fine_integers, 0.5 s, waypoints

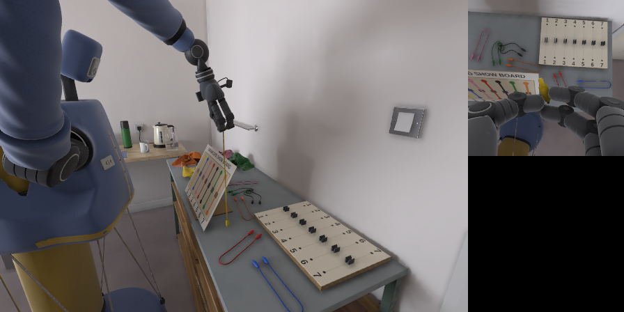R 589 -106 426, 31 8 -95, 25 -97 0, 0, tips 0 -14 158, 15 12 160, -15 2 159. Base. Camera 519 -889 566, 13 95 -29, 99 -14 -1
58949,-10575,42588,-30359,-3869,-5037,0,0,-1393,15848,1517,1235,16015,-1517,235,15912,0,0,0

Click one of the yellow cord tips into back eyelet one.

58959,-10566,42594,-30360,-3868,-5039,0,0,-1249,15792,1517,961,15904,-1517,247,15914,-6,18,0
